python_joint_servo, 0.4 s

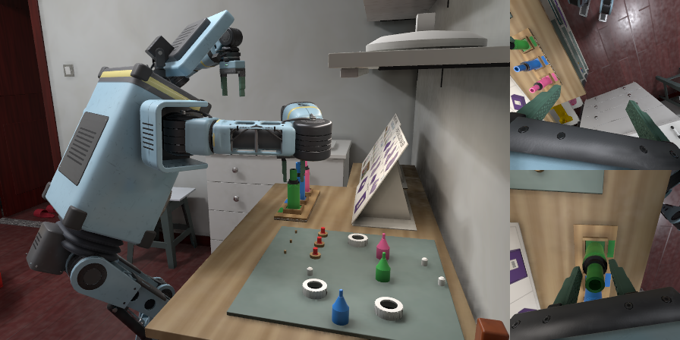R joints 117 52 -83 114 89 -95 11, 473 -240 130, 0 0 -100, -78 62 0, 46. L joints 146 24 -76 84 113 -115 68, 484 120 403, 0 0 -100, 0 100 0, 110. Torso joints 354. Base. Camera -384 -1179 476, 58 78 -24, 80 -60 -3
right.servo_j([2.042, 0.908, -1.446, 1.991, 1.560, -1.652, 0.184])
right.gripper.move(0.046)
left.servo_j([2.556, 0.420, -1.328, 1.458, 1.969, -2.015, 1.183])
left.gripper.move(0.110)
torso.move(0.354)
base.move(0.000, 0.000, 0.000)

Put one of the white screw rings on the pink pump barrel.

right.servo_j([2.055, 1.009, -1.415, 2.024, 1.591, -1.681, 0.209])
right.gripper.move(0.067)
left.servo_j([2.557, 0.418, -1.328, 1.457, 1.969, -2.015, 1.184])
